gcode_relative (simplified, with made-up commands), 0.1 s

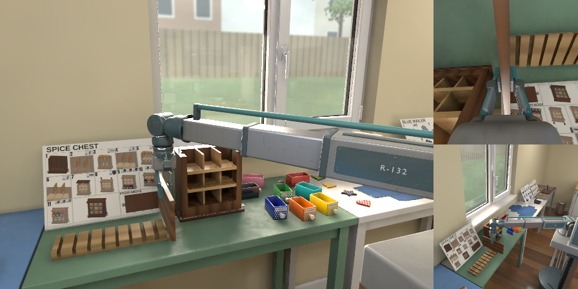R 674 517 941, 0 1 -100, 0 100 1, 13. Base. Camera -250 652 1318, 92 -31 -23, -32 -95 0

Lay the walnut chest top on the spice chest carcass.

G91 G1 X0.4 Y2.7 Z22.5 A4.2 B-0.3 C-4.1 S0.0
